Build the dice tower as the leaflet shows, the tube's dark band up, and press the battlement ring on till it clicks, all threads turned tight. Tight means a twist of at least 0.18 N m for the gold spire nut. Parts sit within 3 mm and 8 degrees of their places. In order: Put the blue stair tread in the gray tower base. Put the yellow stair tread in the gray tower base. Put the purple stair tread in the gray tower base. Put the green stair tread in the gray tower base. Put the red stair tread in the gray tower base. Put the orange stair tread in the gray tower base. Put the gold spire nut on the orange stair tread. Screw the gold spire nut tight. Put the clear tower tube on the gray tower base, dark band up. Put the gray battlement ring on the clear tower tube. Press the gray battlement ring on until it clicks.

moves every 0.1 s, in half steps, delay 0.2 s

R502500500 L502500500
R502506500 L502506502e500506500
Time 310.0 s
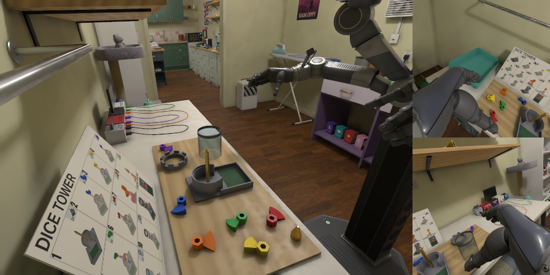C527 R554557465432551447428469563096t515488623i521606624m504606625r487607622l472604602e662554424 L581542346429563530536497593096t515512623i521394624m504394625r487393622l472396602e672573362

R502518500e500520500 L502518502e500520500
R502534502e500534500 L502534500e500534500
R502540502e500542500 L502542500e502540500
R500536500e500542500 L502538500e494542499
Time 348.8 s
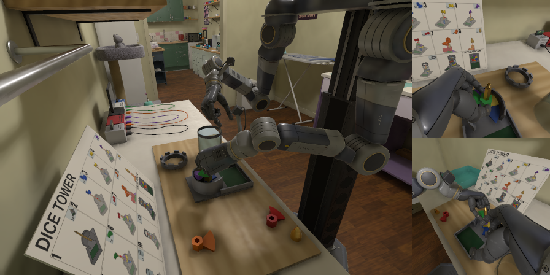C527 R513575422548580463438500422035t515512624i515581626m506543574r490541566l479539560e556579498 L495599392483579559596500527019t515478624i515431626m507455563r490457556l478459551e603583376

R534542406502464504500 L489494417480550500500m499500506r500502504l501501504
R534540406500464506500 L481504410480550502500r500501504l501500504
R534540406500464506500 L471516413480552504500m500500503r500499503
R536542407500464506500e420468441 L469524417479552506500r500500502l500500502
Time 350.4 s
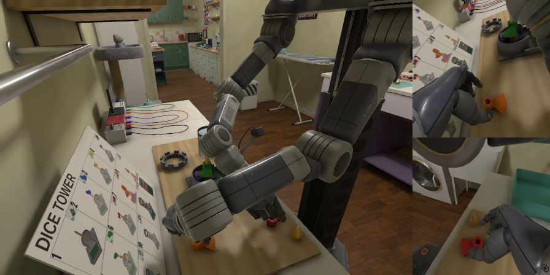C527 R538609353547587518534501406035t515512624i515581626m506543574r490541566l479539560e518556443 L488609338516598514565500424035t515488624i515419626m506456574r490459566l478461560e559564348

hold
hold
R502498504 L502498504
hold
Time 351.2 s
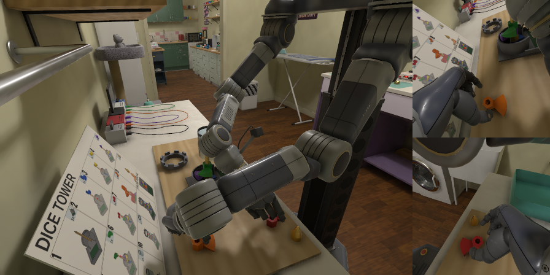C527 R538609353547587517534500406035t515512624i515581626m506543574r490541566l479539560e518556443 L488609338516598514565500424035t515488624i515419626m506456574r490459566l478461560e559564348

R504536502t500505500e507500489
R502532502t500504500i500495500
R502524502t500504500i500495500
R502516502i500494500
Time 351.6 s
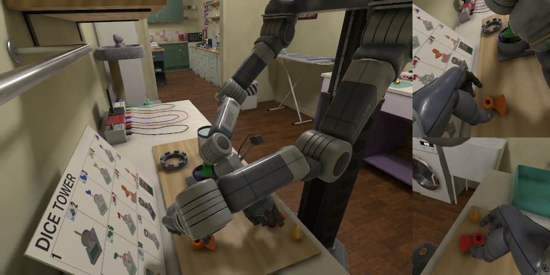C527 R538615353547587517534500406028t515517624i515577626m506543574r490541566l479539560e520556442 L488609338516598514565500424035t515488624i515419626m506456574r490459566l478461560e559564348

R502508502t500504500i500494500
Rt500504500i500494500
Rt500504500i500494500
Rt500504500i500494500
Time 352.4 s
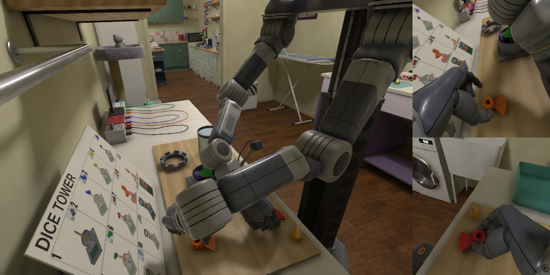C527 R539618353547587517534500406014t515525624i516564626m506543574r490541566l479539560e521557441 L488609338516598514565500424035t515488624i515419626m506456574r490459566l478461560e559564348

Rt501511497i502489496m500500497r500500497l500500498
Rt501516496i502486495l501500497
R500496504t501515496m500500497
R498480506500512500500i502486495m500500497r500500497l501501497
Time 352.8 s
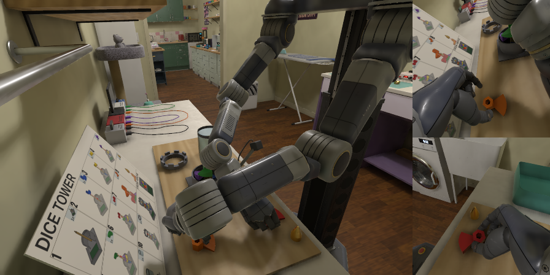C527 R539618353547587517534500406012t515525624i516562625m506544573r490541564l479539558e521557441 L488609338516598514565500424035t515488624i515419626m506456574r490459566l478461560e559564348

R493462511500526500500m500500497
R482446527500540500500m500500497r500500497l500500498
R471434538500550500500m500500497r500500497l500500498
R458428549500556500500
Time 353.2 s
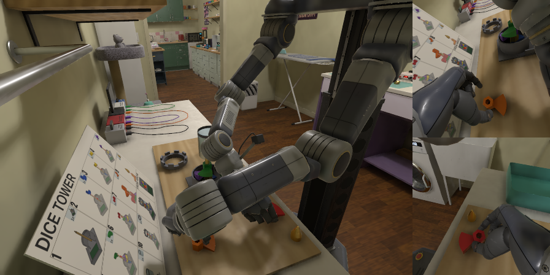C527 R537613354549587511521500402012t515526624i516561625m506544569r490540561l479540555e519559447 L488609338516598514565500424035t515488624i515419626m506456574r490459566l478461560e559564348

R447426556500556498500m500500497r500501497l500501498e500520598
R439428559500558498500e507516587
R433434559500558500500m500500497l500501498e516516574
R429438558500558500500m500501498r499501499e523514558
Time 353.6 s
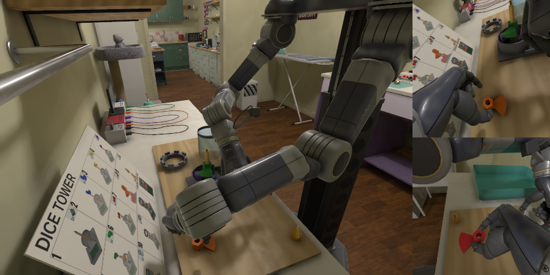C527 R526597364549587489478500402012t515526624i516561625m506544566r491541558l479540553e518565469 L488609338516598514565500424035t515488624i515419626m506456574r490459566l478461560e559564348

R429442560500558498500e524514546
R430450567502558498500
R434460573502556500500i502486496m500501499r500501499l500501499
R442470576502556500500
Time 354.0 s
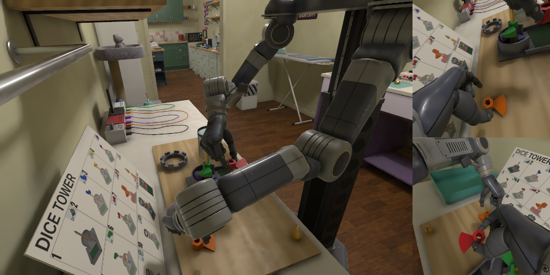C527 R510584376539586468438499422012t515526624i516561625m506545563r490542557l478541551e523569484 L488609338516598514565500424035t515488624i515419626m506456574r490459566l478461560e559564348

R454480575502558500500
R469490564502550500500
R480496547502538498500
R490500525502522498500
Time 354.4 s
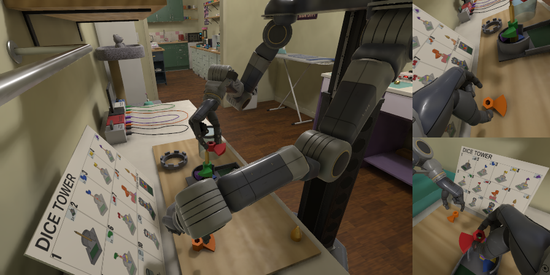C527 R497578392522586454410499456013t515526624i516562626m506545563r490543556l478542551e534574490 L488608338516598514565500424035t515488624i515419626m506456574r490459566l478461560e559564348

hold
hold
hold
hold
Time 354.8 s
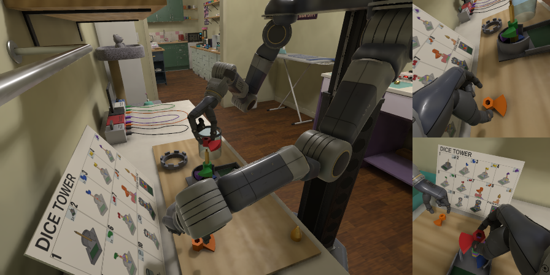C527 R494578396516586452405500469013t515526624i516562626m506546563r490543556l478542551e540577490 L488609338516598514565500424035t515488624i515419626m506456574r490459566l478461560e558564348

hold
R504500500
R504502500
hold
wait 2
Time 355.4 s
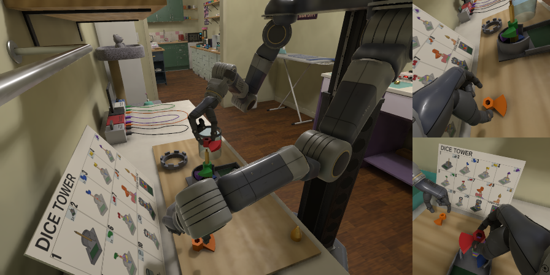C527 R495578396516587453405500468013t515526624i516562626m506546563r490543556l478542551e540577489 L488609338516598514565500424035t515488624i515419626m506456574r490459566l478461560e559564348

R500506498500502502500e500498504 L500516500t500495500i500505500
R498512498 L500530500498500502500
R500516500500502500500 L502534500t500495500
R502518500 L502532500t500496500i500505500
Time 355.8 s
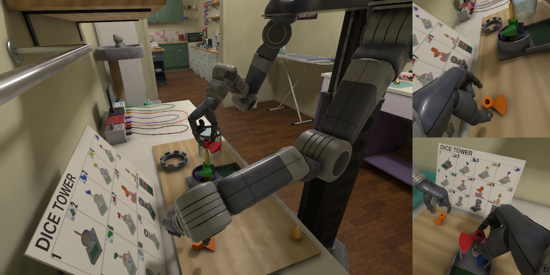C527 R495579396515587453405500469013t515526624i516562626m506546563r490543556l478542551e540577490 L488611338516598514565500424032t515486624i515421626m506456574r490459566l478461560e558564348

R502518500 L502524500t500496500i500506500
R502518502 L502516502t500496500
R502516502 Lt500496500i500506500
R502518502 Lt499496500i499506500
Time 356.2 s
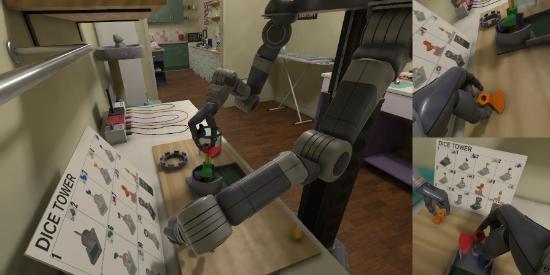C527 R494583396515587453405500469013t515526624i516562626m506546563r490543556l478542551e543578489 L487617338516598513565500424024t515481624i516427626m506456574r490459566l478461560e559564348

R502530502 L502498500t499496500i499506500
R502540500 Lt500496500i500506500
R502534500 Lt500495500i500507500
R502526502 Lt500495500i501507500
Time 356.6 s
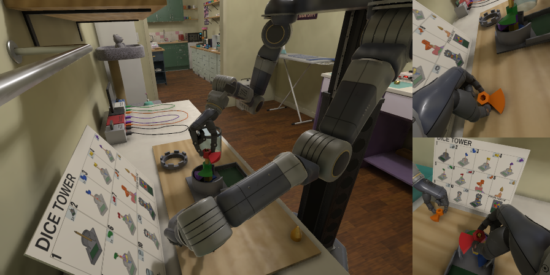C527 R494589396515587453405500469013t515526624i516562626m506546563r490543556l478542551e549580489 L487618338516598513565500424016t515476624i515434626m506456574r490459566l478461560e559564348

R502514502 Lt500497500i500504499
Lt501492498i502509497m500500498r500500498l500499499
Lt501486496i502513495m500500497r500500497l501500497
Lt501484495i502514495l501499497
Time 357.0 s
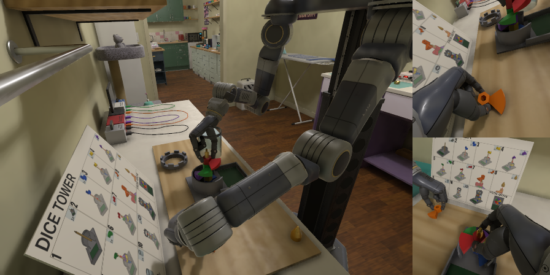C527 R494594396515587453405500469013t515526624i516562626m506546563r490543556l478542551e554581487 L487618338516598513565500424013t515475625i515437626m506456574r490459566l478461560e559564348

Lt501483495i502515495m500500497r500500497
Lm500500497r500500497l501499497
Lt502484496m500500497
R500498502 Lm500500497r500500497l500500498
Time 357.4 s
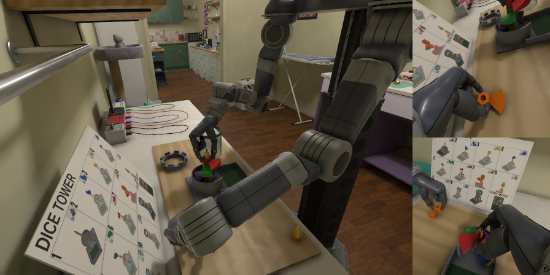C527 R494594396515587453405500469013t515526624i516562626m506546563r490543556l478542551e554581487 L487618338516598513565500424011t515474624i515438626m506456571r490459562l479460556e559564348

Lm500500497l500500498
Lm500500497r500499497l500500498
hold
Lm500500497r500499498l500499498
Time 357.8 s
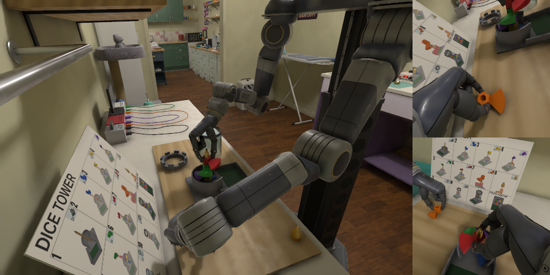C527 R494594396515587453405500469013t515526624i516562626m506545563r490543556l478542551e554581487 L487618338516598513565500424012t515474624i515438626m506456567r490459559l479460553e559564348

Rt501507499i501493498 L502490504
Rt500501500i500499500 L502472506
Rt500499500i500502500 L505454516500498500500m500499498r499499499l500499499
Rt500498500i500503500 L509438533500496500500
R499498510498504500500t500497500i500504500 L512430553500494500500
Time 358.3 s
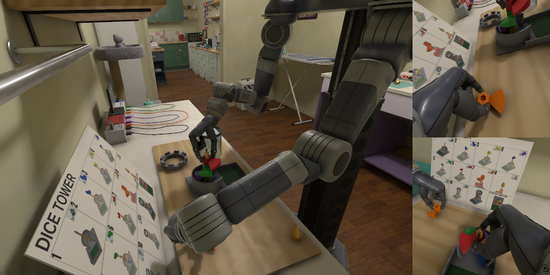C527 R494594396515587453405500469014t515525624i516562626m506545563r490543556l478542551e554581487 L487616338516598513565500424012t515474624i515438626m506456564r490458557l478459551e559564348

R492494525496508500500t500492500i500511500m500500502r500499502l500499501e520504500 L512430569500494500500
R483490541496514500500t500485500i500517500m500498506r500497503l501498505e530504496 L514434579500496500500
R472486554494520500500t500489500m500498507r500498506l500499504e543506483 L513438585502496500500
R460482567492524497500t500496500m500498508r500499504l501498504 L511442587502494498500
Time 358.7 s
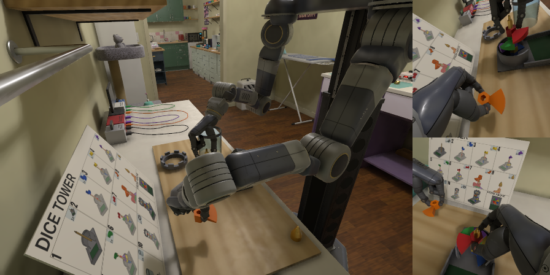C527 R493594398514586451404500472020t515521624i516568626m506545563r490542556l478542551e557582487 L489601349515598513568500427012t515474624i515438626m506454563r490458556l478458551e563570354

R448476576492524497500m500500506l500499504 L507444589
R439474581494524500500i499500500r500500502l501499504 L505446593500496500500
R435474583494526502500r500500502 L504452595500494500500
R435476583492526501500m500500501r500500502 L507460591500494500500
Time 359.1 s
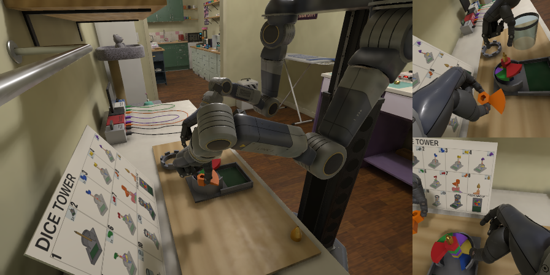C527 R484589412506583445401500489035t515512624i516582626m506543572r490540561l479539556e564583484 L491588368515598514571500429012t515474624i515438626m506454563r489458556l478458551e564573361

R437478583492524499500r500500502l500500501e473492534 L509468583502494500500
R439480583492524499500r500500502e473490536 L512478569502496500500
R439482583492526501500r500500502e477490532 L516488553500498500500
R446484572494524504500 L513496533500498500500
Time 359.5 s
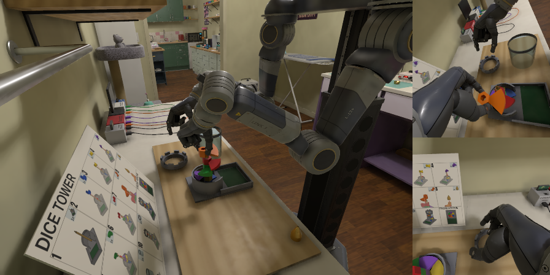C527 R469584430495580440400500508035t515512624i515581626m506543574r490540564l479539559e560581490 L492579388514598515574500433012t515474624i515438626m506454563r489458556l478458551e564574367

R458486553496520502500 L507500513
R474490530498512502500
hold
R500498502500502500500 L502498498
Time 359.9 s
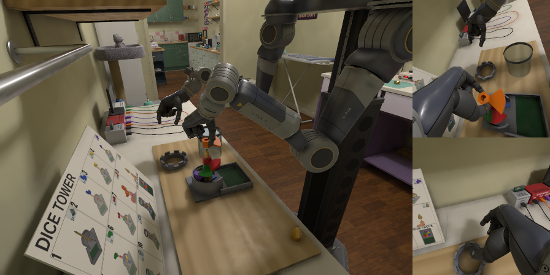C527 R456581445484577438403500525035t515512625i515581626m506543574r490540566l479539559e555580495 L495578396514598515575500434012t515474624i515438626m506454563r489458556l478458551e566575370

hold
hold
hold
hold
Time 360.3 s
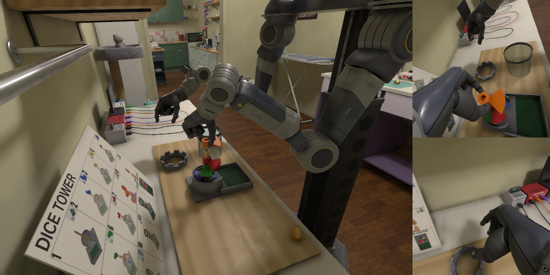C527 R454580447482576438404500527035t515512625i515581626m506543574r490540566l479539559e554579496 L495578396514598515575500434012t515474624i515438626m506454563r489458556l478458551e566575370

R504500496 L502500496
hold
R504498496
hold
hold
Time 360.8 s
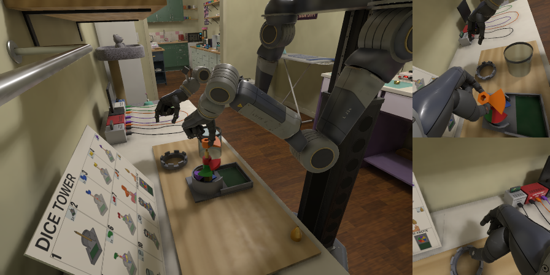C527 R455580447482576438404500527035t515512624i515581626m506543574r490540566l479539559e554579496 L495578395514598515575500434012t515474624i515438626m506454563r489458556l478458551e566575369

L502506502500498500500
L502512504500496500500
L504516504
L504518500
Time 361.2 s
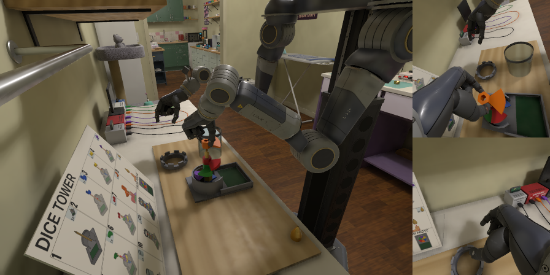C527 R455580447483576438404500527035t515512625i515581626m506543574r490540566l479539559e554579496 L494579396514598515575500434012t515474624i515438626m506454563r489458556l478458551e566575370

L502520498
L502518498
L502516500
L502516500
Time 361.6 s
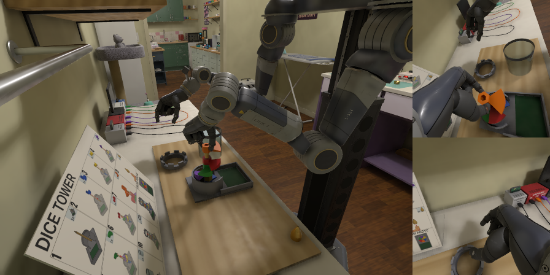C527 R455580447483576438404500527035t515512624i515581626m506543574r490540566l479539559e554579496 L495583396514598515576500435012t515474624i515438626m506454563r489458556l478458551e569576370

L502516500
L502514498
L502510500
L502506500
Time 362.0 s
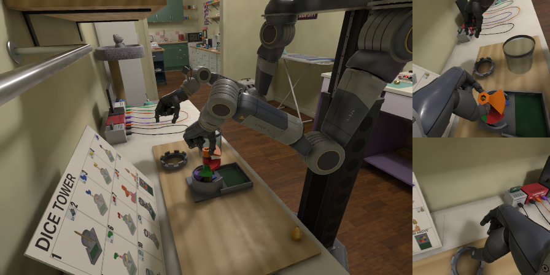C527 R455580447483576438404500527035t515512624i515581626m506543574r490540566l479539559e554579496 L494587396514598515576500435012t515474624i515438626m506454563r489458556l478458551e571577370

L504504500
hold
hold
hold
